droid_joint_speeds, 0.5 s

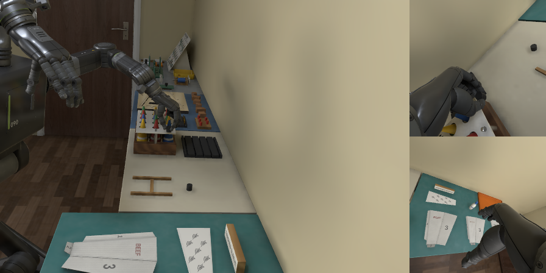R joints 143 63 -82 104 -86 108 -131, 401 -321 435, 0 0 -100, 99 -15 0, 96, tips 15 -12 123, 21 106 124, 4 106 125, -13 107 122, -28 104 102. L joints 124 75 -117 120 62 -61 58, 488 338 140, 6 0 -100, -99 -8 -6, 12, tips 14 -33 124, 24 -60 125, 6 -60 126, -10 -42 56, -22 -42 51. Torso joints 214. Base. Camera 819 -1018 680, -12 92 -38, 98 17 10

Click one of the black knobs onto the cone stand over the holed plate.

[0.00, 0.00, 0.00, 0.00, 0.00, 0.00, 0.00, 0.00, 0.000, 0.000, 0.000, 0.000, 0.000, 0.000, 0.000, 0.000, 0.000, 0.000, 0.000, 0.000, 0.000, 0.000, 0.000, 0.17, 0.59, 0.26, -0.07, 0.37, -0.23, -0.83, 1.00, 0.000, 0.000, 0.000, 0.000, 0.000, 0.000, 0.000, 0.000, 0.000, 0.000, 0.000, 0.000, 0.000, 0.000, 0.000, 0.000, 0.000, 0.000, 0.000]
